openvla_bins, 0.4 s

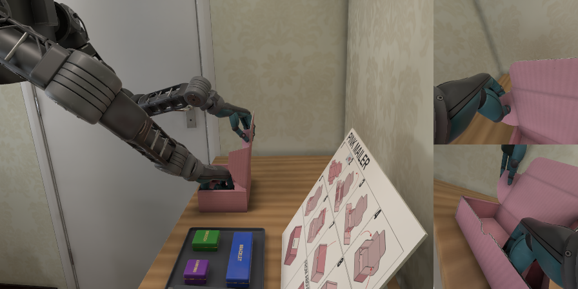R 17 156 1048, 27 86 44, 86 -42 28, 0, tips 21 45 80, 17 49 125, 6 44 75, -10 40 66. L 99 -18 1138, 34 94 8, -80 34 -49, 0, tips 16 -44 121, 22 -55 124, 4 -56 124, -13 -57 122. Base. Camera 1283, -7 -96 -28

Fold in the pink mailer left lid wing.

128 128 128 128 128 128 0 128 127 127 128 127 127 128 128 128 128 128 128 124 128 126 127 84 115 0 128 132 131 128 125 129 128 127 128 128 128 128 128 128 128
